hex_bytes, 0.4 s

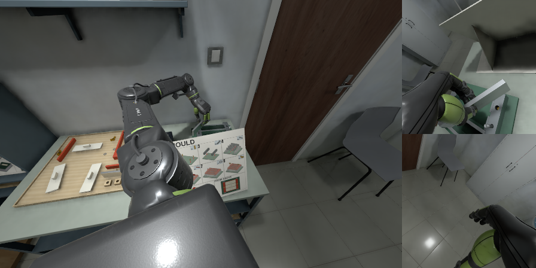R 438 222 -303, 0 100 0, 91 0 42, 96, tips 15 -12 123, 21 106 124, 4 106 125, -13 107 122, -28 104 102. L 2 461 586, -1 100 0, -83 -1 56, 5, tips 15 -37 124, 23 -57 126, 6 -57 124, -10 -43 56, -22 -42 51. Base. Head 66 43. Camera 1433, 0 68 73, 100 0 0

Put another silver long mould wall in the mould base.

80380580180080080000080080080080080080080080080080080080080080080076563C868805804B92FFF800800800800800800800800800800800800800800800800800800800800
